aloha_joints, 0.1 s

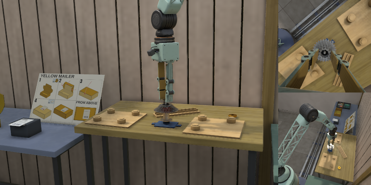R joints 35 40 105 0 34 -80, 651 -434 143, 0 0 -100, 71 -70 0, 49. Torso joints 229. Base. Camera 228 912 463, 37 -90 -21, -93 -37 -4
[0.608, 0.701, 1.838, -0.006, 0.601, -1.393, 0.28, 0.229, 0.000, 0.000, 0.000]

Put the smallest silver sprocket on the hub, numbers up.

[0.608, 0.709, 1.839, -0.006, 0.593, -1.393, 0.22, 0.229, 0.000, 0.000, 0.000]
